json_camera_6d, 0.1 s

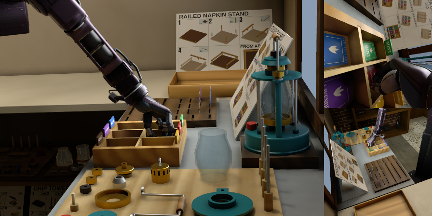R -7 84 1368, 10 98 -18, 93 -3 37, 7, tips 13 29 104, 19 47 105, 5 50 105, -8 34 55, -18 33 50. Base. Camera 1263, -6 -97 -24
{"arm": {"position": [-0.007, 0.084, 1.368], "rotation": [-0.361, 0.204, 0.910, 0.927, -0.031, 0.374], "gripper": 0.007, "thumb": [0.013, 0.029, 0.104], "index": [0.019, 0.047, 0.105], "middle": [0.005, 0.050, 0.105], "ring": [-0.008, 0.034, 0.055], "little": [-0.018, 0.033, 0.050]}, "base": [0.000, 0.000, 0.000]}

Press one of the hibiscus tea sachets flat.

{"arm": {"position": [-0.008, 0.086, 1.370], "rotation": [-0.363, 0.204, 0.909, 0.926, -0.028, 0.376], "gripper": 0.009, "thumb": [0.013, 0.029, 0.104], "index": [0.021, 0.052, 0.106], "middle": [0.005, 0.049, 0.104], "ring": [-0.008, 0.034, 0.055], "little": [-0.018, 0.033, 0.050]}, "base": [0.000, 0.000, 0.000]}
